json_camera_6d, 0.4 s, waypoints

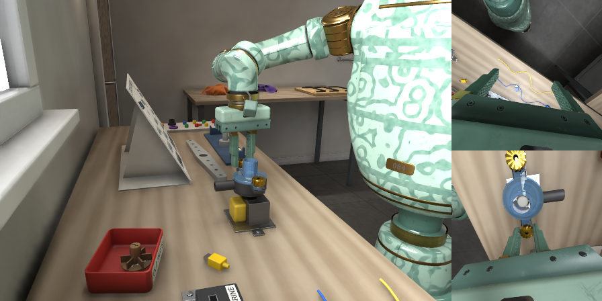R 37 22 761, 1 95 30, -94 11 -33, 25. L 379 -34 382, 0 95 31, 60 24 -76, 110. Base. Camera 366, 0 -95 -30
{"right": {"position": [0.037, 0.022, 0.761], "rotation": [0.345, 0.281, -0.896, -0.939, 0.110, -0.327], "gripper": 0.025}, "left": {"position": [0.379, -0.034, 0.382], "rotation": [0.802, -0.186, 0.568, 0.597, 0.242, -0.764], "gripper": 0.110}, "base": [0.000, 0.000, 0.000]}

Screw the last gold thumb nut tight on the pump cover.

{"right": {"position": [0.036, 0.021, 0.761], "rotation": [-0.542, 0.253, -0.801, -0.840, -0.158, 0.519], "gripper": 0.000}, "left": {"position": [0.379, -0.034, 0.382], "rotation": [0.805, -0.181, 0.565, 0.593, 0.242, -0.768], "gripper": 0.110}, "base": [0.000, 0.000, 0.000]}
